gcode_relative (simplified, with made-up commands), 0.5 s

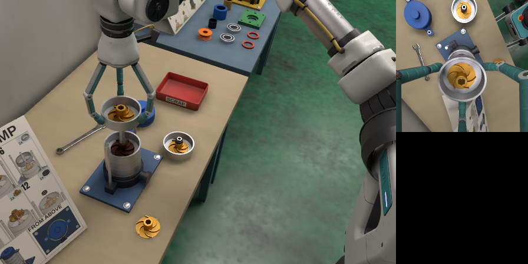R 601 -108 1012, 0 0 -100, -44 90 0, 82, tips 0 -47 199, 41 25 199, -40 24 199. Base. Camera 328 430 1573, 12 -69 -71, -95 -29 12

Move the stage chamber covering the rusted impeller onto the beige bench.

G91 G1 X-16.8 Y52.1 Z7.3 A0.0 B0.0 C0.0 S67.1
